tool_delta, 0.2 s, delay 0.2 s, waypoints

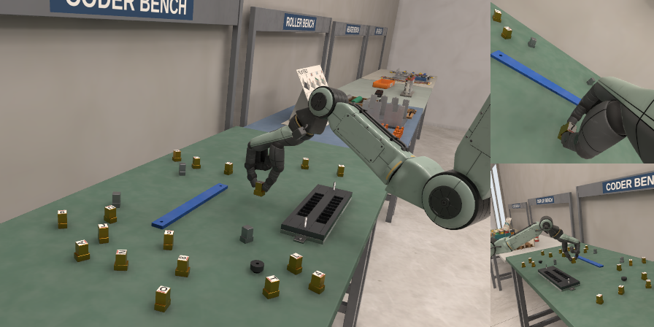R 76 391 1064, -5 100 3, -83 -6 56, 3, tips 20 41 148, 21 73 149, 8 53 80, -14 50 71. Base. Camera 1323, 3 31 95, 100 -9 0

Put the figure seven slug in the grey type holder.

R425443476500499499497t501514496i502486495m500501496r500502496
